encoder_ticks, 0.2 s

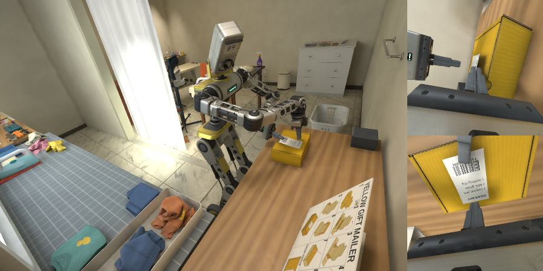R joints 79 6 -85 74 71 -88 67, 497 27 131, 14 0 -99, -2 100 0, 0. L joints 45 35 -104 120 135 75 13, 403 30 92, 93 -33 -19, -20 0 -98, 0. Torso joints 419. Base. Camera 677 -975 773, -56 64 -52, 80 58 -15
2948,2115,1081,2895,2860,1051,2813,0,2560,2443,859,3409,3585,2897,2201,0,419,0,0,2048

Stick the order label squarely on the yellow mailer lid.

2926,2121,1044,2898,2849,1093,2824,0,2562,2444,860,3412,3588,2898,2199,0,417,0,0,2048
